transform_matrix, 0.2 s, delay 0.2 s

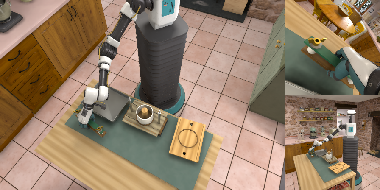R 422 -694 59, 2 -1 -100, 59 -81 1, 33, tips 13 20 124, 19 69 125, 3 68 125, -13 66 122, -27 63 109. Base. Camera 1010 -525 1167, -50 16 -85, 38 92 -5
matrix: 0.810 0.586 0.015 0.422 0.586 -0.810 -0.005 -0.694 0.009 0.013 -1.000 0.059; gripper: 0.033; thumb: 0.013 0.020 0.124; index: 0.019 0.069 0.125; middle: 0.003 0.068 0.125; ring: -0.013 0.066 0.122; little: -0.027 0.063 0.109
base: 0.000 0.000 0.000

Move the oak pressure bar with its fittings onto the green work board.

matrix: 0.821 0.570 0.021 0.392 0.570 -0.821 -0.004 -0.691 0.015 0.015 -1.000 0.046; gripper: 0.019; thumb: 0.015 0.065 0.105; index: 0.020 0.042 0.116; middle: 0.004 0.054 0.119; ring: -0.012 0.058 0.119
